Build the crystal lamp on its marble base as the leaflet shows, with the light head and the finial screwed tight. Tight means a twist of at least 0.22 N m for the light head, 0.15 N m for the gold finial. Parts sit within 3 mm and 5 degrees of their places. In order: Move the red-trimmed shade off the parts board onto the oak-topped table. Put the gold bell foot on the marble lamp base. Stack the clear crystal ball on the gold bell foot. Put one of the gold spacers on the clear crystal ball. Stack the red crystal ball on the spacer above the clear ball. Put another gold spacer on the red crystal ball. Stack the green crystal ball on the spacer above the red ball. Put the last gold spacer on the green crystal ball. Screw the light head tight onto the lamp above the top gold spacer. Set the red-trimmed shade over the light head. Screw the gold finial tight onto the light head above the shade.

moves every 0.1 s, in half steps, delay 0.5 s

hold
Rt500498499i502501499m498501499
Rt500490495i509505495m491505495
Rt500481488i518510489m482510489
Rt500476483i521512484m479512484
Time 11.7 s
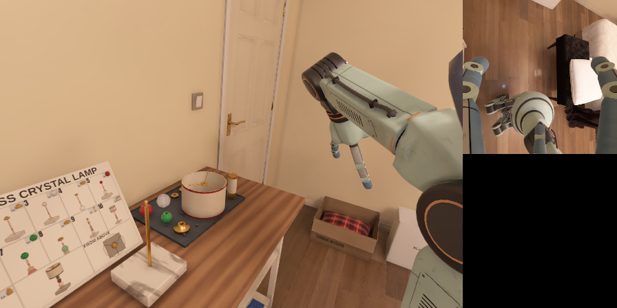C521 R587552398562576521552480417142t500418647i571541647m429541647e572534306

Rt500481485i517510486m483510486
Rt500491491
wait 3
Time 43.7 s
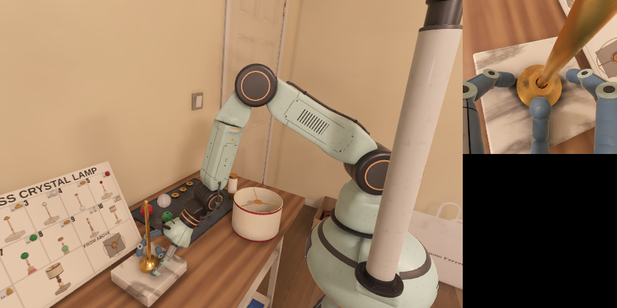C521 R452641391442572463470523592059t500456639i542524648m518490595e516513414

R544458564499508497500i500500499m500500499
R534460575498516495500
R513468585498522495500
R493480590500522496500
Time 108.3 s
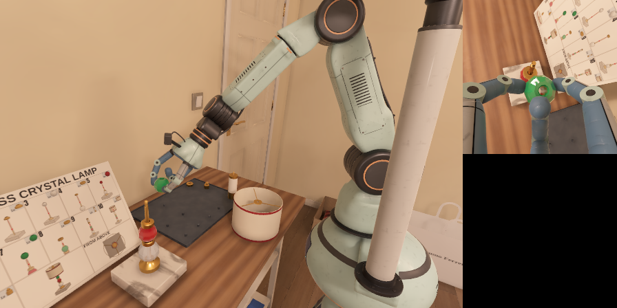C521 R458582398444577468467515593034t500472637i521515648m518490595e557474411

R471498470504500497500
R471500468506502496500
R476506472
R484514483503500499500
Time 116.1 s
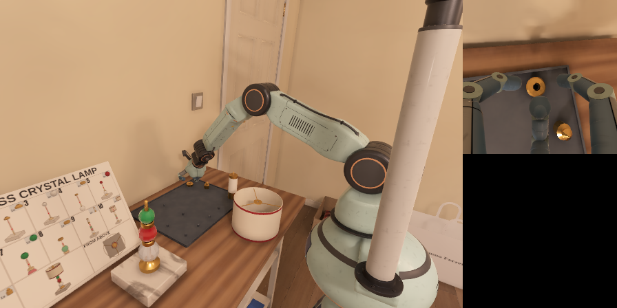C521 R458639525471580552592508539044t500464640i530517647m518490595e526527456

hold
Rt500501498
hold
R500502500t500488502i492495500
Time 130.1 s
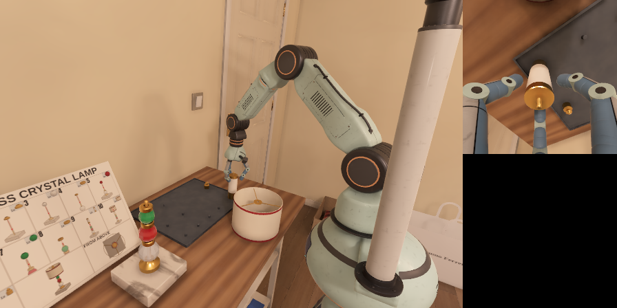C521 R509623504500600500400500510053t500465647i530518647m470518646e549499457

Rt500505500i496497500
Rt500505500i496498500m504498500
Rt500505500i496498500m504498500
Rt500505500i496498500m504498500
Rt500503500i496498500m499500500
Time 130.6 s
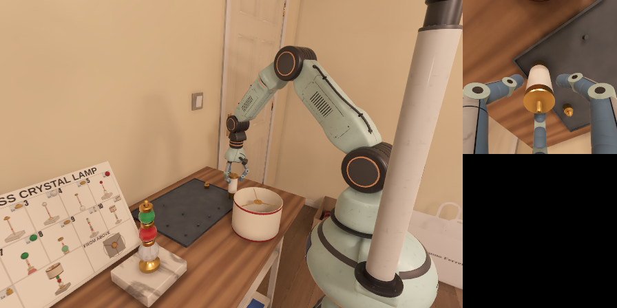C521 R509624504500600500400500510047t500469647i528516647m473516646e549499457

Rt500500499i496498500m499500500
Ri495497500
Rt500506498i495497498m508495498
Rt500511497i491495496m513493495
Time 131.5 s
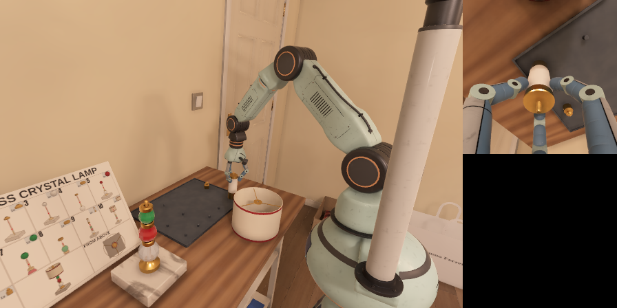C521 R509624504500600500400500510036t500475646i520512647m475514647e549499457

R481416457502486501500t500510496i489493495m513491494
R470420440500480500500t500511495i487492493m515490493
R461430431498478499500t500513494i486492492m517489492
R457438425498476499500i485491492
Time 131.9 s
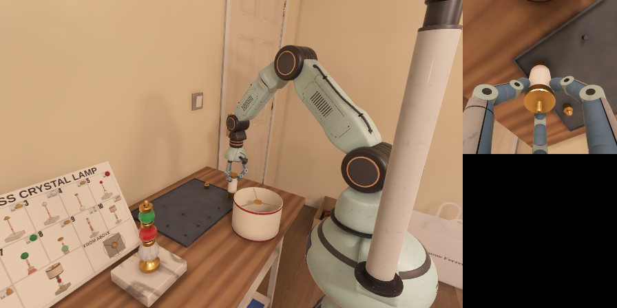C521 R509620504500600500400500509034t500476647i520512647m476515647e550496455

R457442425496474498500m517489492
R455444421496472498500
R453444420496470498500
R453446420497470496500
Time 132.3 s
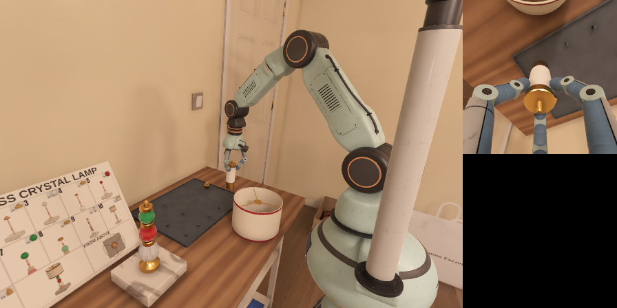C521 R503602492499600501400499496034t500476647i520512646m476514647e553486443

R451448419497470496500
R450448417496468498500
R453450420496470498500
R454450419496470498500
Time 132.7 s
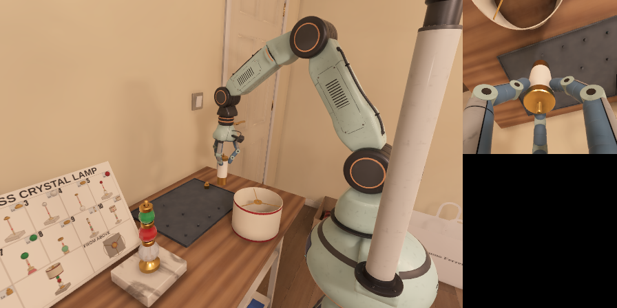C521 R494591477500600500402500478034t500476646i520512646m476514647e554481433

R454450419498470499500
R454450419498470499500
R454450419498470499500
R455450417497470501500
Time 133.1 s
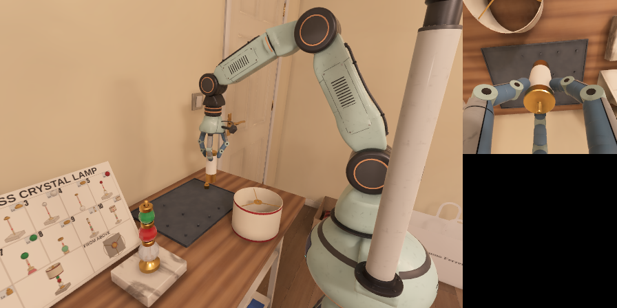C521 R483578457503600499412502453034t500476646i520512646m476514647e553479425

R456450418499472502500
R458450419499474502500
R456450418499472502500i485492493m517488492
R455450415500472504500
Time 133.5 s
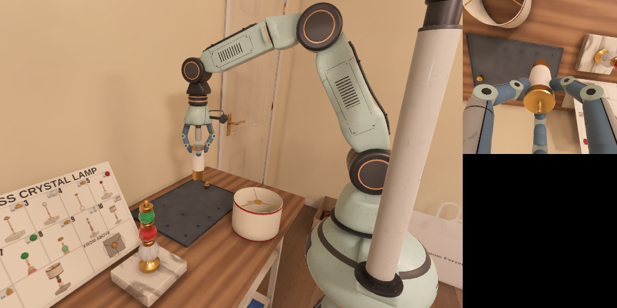C521 R473567439504600499425503434034t500476646i520512646m476514647e551479418

R458452414500474504500
R460454415499476506500
R458456414499476506500
R460466415499478506500
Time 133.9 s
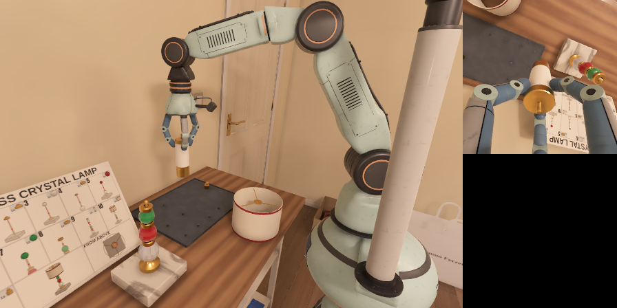C521 R463556420504600500441502420034t500476646i520512646m476514647e547480412

R460480419498480504500
R470500444499486502500
R479516470498492499500
R488520487499496497500
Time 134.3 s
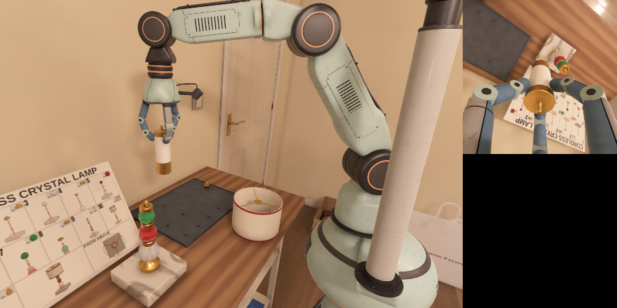C521 R455547404500600500455500411034t500476646i520512646m476514647e542483405

R494516495
R497508496501500498500
hold
hold
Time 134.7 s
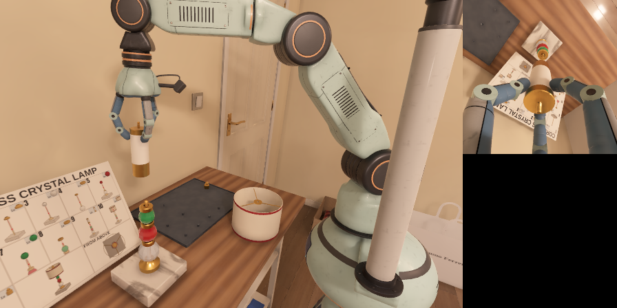C521 R447545389499600500467499406034t500476646i520512646m476514647e535489399

hold
hold
R512514504
R521532508
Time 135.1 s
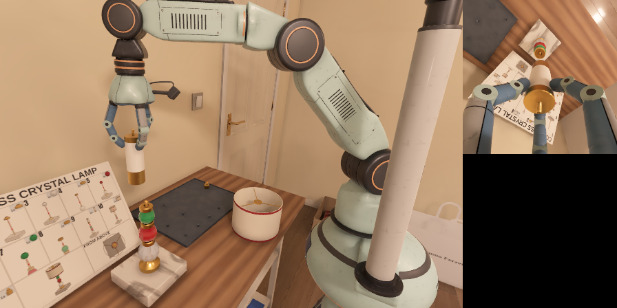C521 R446547388500600500468500405034t500476646i520512646m476514647e533491399

R522542509
R517544506
R510542503
R504536502
R500526500
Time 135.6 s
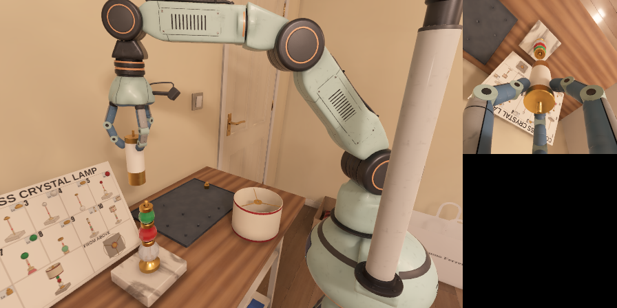C521 R449551388500600500468500405034t500476646i520512646m476514647e535488399

R500518500
R500512500
R502512501
R502508501t499513495i486491494
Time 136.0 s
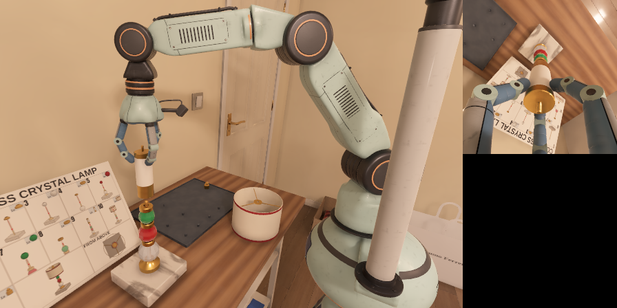C521 R451560389500600500468500405034t500476646i520512646m476514647e537487400

hold
hold
R500502500500516500500
R498502499500536500500
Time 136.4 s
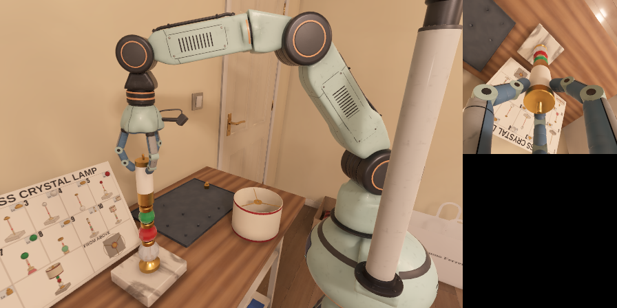C521 R451563389500600500468500405034t500476646i520512646m476514647e537487400

R498502499500564500500
R498502499500590500500t499512495m518487491
R498502499500602500500
R498502499498604499500
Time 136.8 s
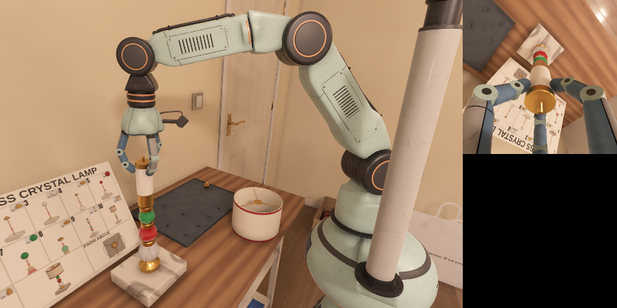C521 R451564389500600500466500406034t500477646i520512646m476515647e537487400

R498502499498606499500
R498502499500604500500
R498502499500602500500t499513495i485493493m516487491
R500502500500604500500
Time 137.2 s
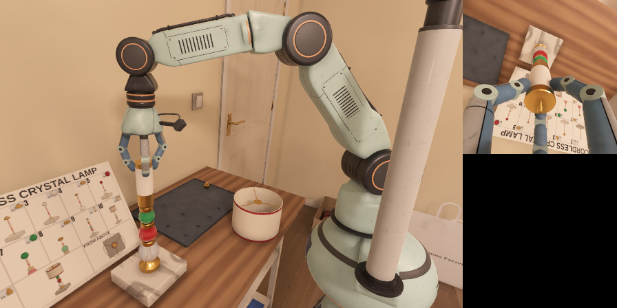C521 R451564389500600500423500436034t500477646i521511646m477515646e536487400

R499502502500604500500
R499502502500604500500
R499500502500604500500
R499500502500602500500
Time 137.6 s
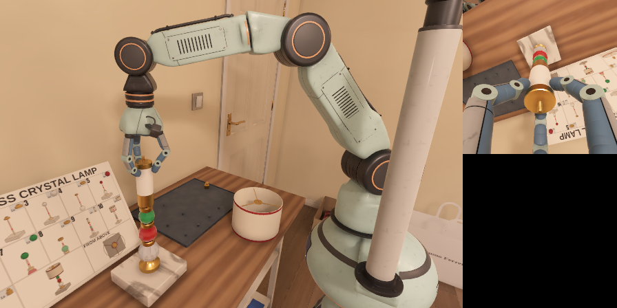C521 R451564388500600500402500519034t500476646i521511646m477515646e536488400

R499502502500602500500
R499502502502604501500t499513495i484494493m515486492
R499500502502602501500
R501500503500602500500
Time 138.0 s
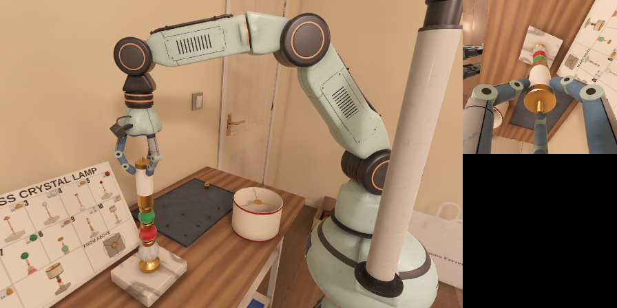C521 R450564388500600500437501578034t500476646i521511646m477515646e536488400

R501502503500604500500
R502502501500604500500
R502502501500604500500
R502502501500598500500
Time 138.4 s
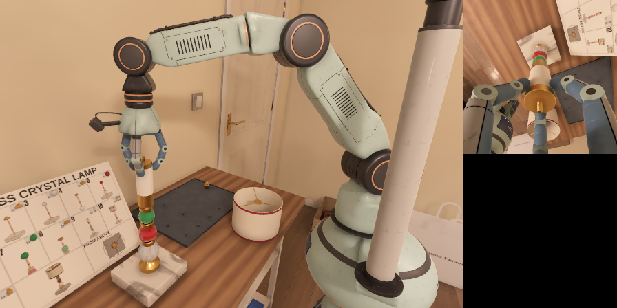C521 R450564389500600500509500600034t500476646i521511646m477514646e536488400

R502500501500560500500
R500500500501520498500
hold
R501502498500500500500
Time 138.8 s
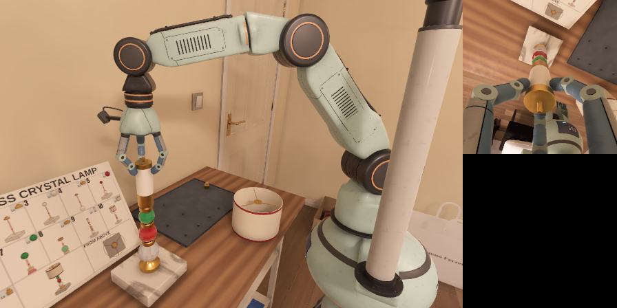C521 R450564389500600500577500564034t500476646i521512646m477514646e536488400

hold
hold
R500502500500498500500t499510496i489495495m512490494
R500502500500492500500t500503499i496498499m504497499
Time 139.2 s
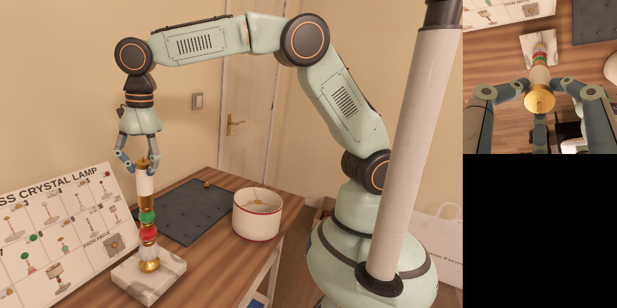C521 R450564389500600500595500532034t500476647i520512646m476514646e535488400

R501502498501476498500t500499500i501500500m499500500
R501502498501458498500t500497500i503501500m498502500
R501502498500428500500t500496500i504502500m496503500
R501500498500404500500
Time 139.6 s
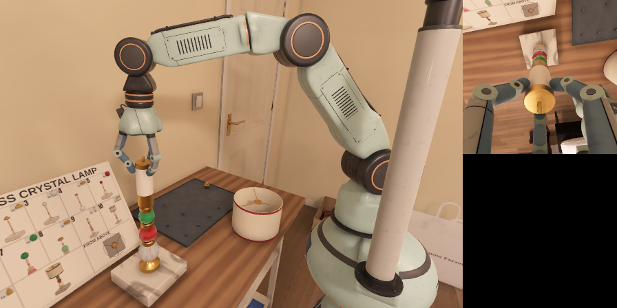C521 R450564389500600500595500533034t500476647i520512646m476514646e536488400

R502498501500394500500t500498500m499501500
R500498500500394500500t500498500i502501500m501499500
R500498500500392500500i502501500
R501500498500390500500i502501500
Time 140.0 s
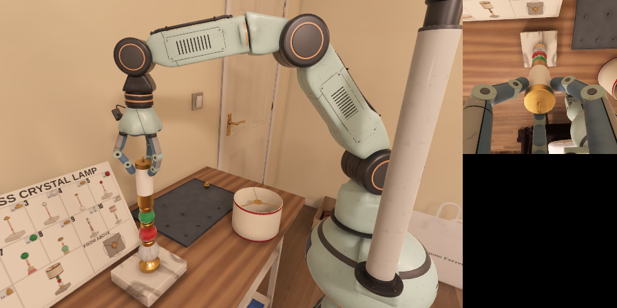C521 R450564389500600500584500554039t500473647i523513646m474514646e536488400

R501500498500392500500
R500500500500394500500
R500500500500392500500
R500500500500392500500
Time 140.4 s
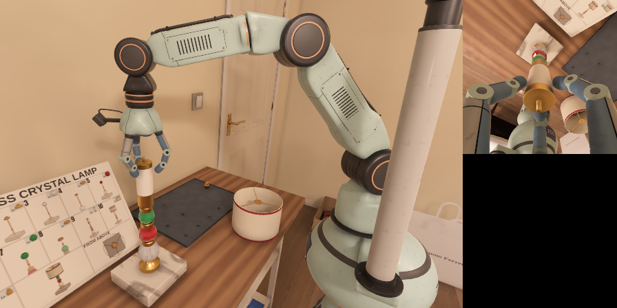C521 R450564389500600500521500598044t500470647i525514646m473516647e536488400

R500500500501394498500
R500502500501394498500
R500502500500392500500
R500500500500394500500
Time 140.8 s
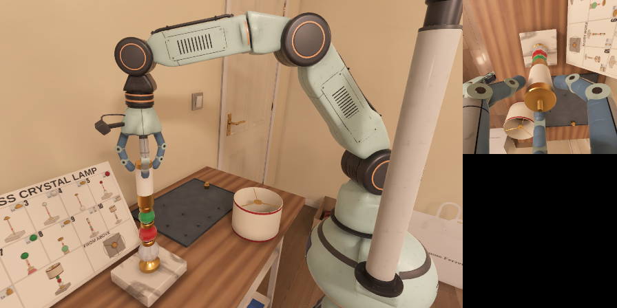C521 R450564389500600500434500576045t500469647i527515647m473515646e536487400

R500498500500392500500
R500500500500392500500
R500500500500392500500
R500500500501392498500
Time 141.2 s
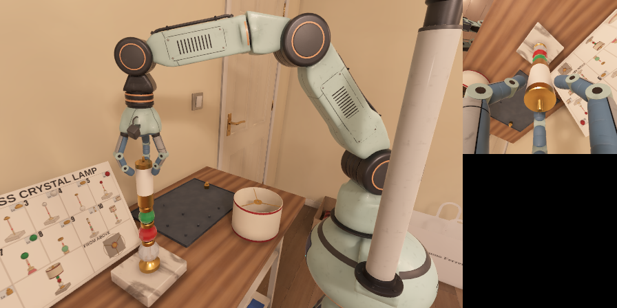C521 R450564389500600500400500505045t500469647i527515647m473515646e536488400

R500500500501392498500
R500500500500394500500
R500500500500394500500
R500500500500392500500
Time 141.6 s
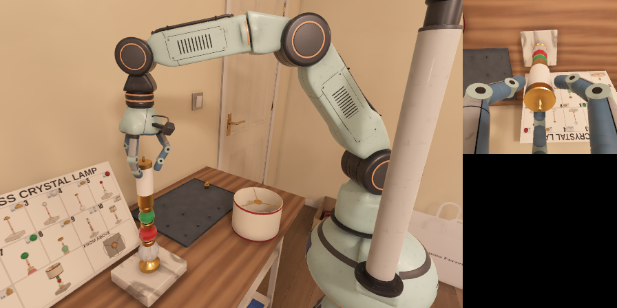C521 R450564389500600500427500432045t500469647i527515647m473515646e536487400

R500500500500392500500
R500500500500392500500
R500500500500392500500
R500500500500394500500
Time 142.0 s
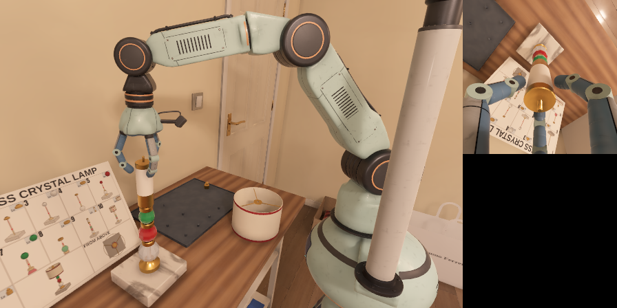C521 R450564389500600500500500400045t500469647i527515647m473515646e536488400

R500500500500394500500
R500500500500398500500
R500500500500436500500
R500500500500480500500
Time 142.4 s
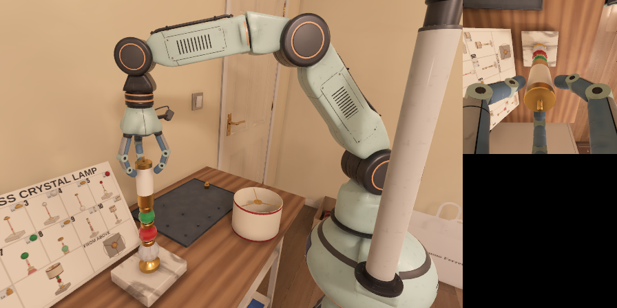C521 R450564389500600500565500424045t500469647i527515647m473515646e536488400

hold
hold
Rt500506500i496498500m504498500
hold
